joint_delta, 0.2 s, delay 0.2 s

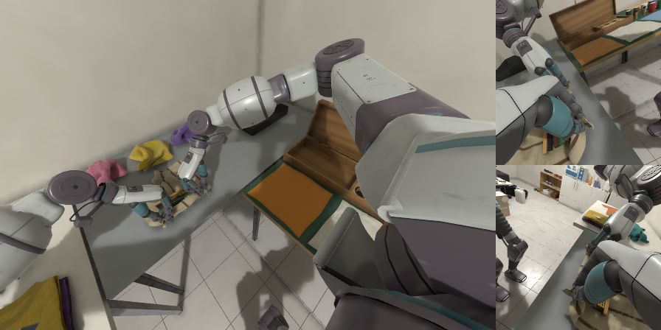R joints 117 56 -114 106 126 -54 -60, 570 -182 863, -22 -1 -98, -7 100 0, 0, tips 19 48 154, 26 65 155, 6 62 155. L joints 92 38 -82 105 100 -62 -32, 570 -23 862, -22 2 -98, 7 100 0, 0, tips 22 -51 154, 31 -70 155, 5 -64 155. Torso joints 452. Base. Head -45 48. Camera 186 -55 1407, 47 -47 -74, -71 -71 0

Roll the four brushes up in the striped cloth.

R488474510447541459509500t505529489i503480493m501492496 L497483511448546472493500t503474489i498515494m501509496 B500500500
